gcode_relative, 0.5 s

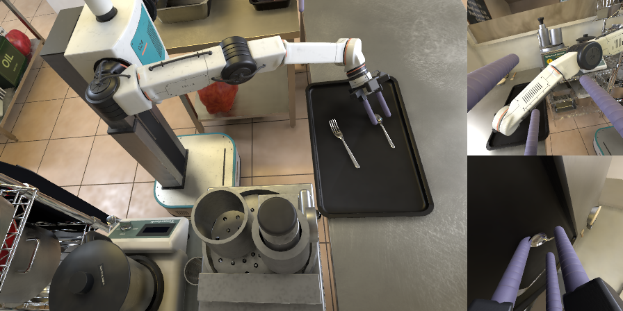R 871 -174 27, 39 -67 -63, 90 16 39, 45. L 601 75 359, -7 -100 -7, -100 6 3, 116. Camera 567 -784 940, -18 47 -86, 98 3 -19

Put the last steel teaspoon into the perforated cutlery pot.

T1 G91 G1 X0.3 Y-0.2 Z-0.6 A0.1 B0.1 C0.0 S30.5
